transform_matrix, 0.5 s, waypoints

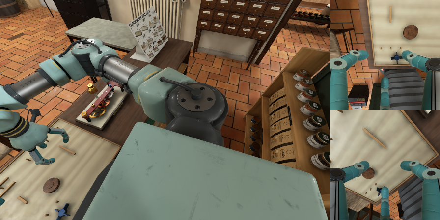R 511 -111 156, 0 -1 -100, -99 -11 0, 71, tips 0 -44 146, 38 22 146, -38 22 146. L 486 110 183, 1 0 -100, 42 -91 0, 75, tips 0 46 146, 39 -23 147, -40 -23 146. Base. Head -71 53. Camera 51 -70 650, 19 -57 -80, -95 -33 0
right matrix: 0.112 -0.994 -0.004 0.511 -0.994 -0.112 -0.006 -0.111 0.005 0.004 -1.000 0.156; gripper: 0.071; thumb: 0.000 -0.044 0.146; index: 0.038 0.022 0.146; middle: -0.038 0.022 0.146
left matrix: 0.908 0.419 0.005 0.486 0.419 -0.908 -0.002 0.110 0.004 0.004 -1.000 0.183; gripper: 0.075; thumb: 0.000 0.046 0.146; index: 0.039 -0.023 0.147; middle: -0.040 -0.023 0.146
base: 0.000 0.000 0.000
head: -1.239 0.925

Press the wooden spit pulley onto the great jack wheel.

right matrix: 0.123 -0.992 0.005 0.517 -0.992 -0.123 0.001 -0.011 -0.001 -0.005 -1.000 0.109; thumb: 0.000 -0.045 0.146; index: 0.037 0.022 0.146
left matrix: 0.908 0.418 -0.002 0.444 0.418 -0.908 0.001 0.239 -0.001 -0.001 -1.000 0.223; gripper: 0.076; index: 0.039 -0.022 0.147
